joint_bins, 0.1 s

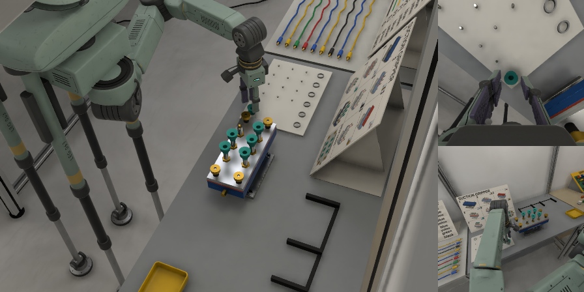R joints -110 100 75 125 73 96 111, 486 270 898, 0 0 -100, 79 -62 0, 39. Torso joints 605. Base. Camera 1073 -720 2029, -39 53 -75, 85 52 -8

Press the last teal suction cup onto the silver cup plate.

128 127 130 129 130 127 127 83 128 128 128 128
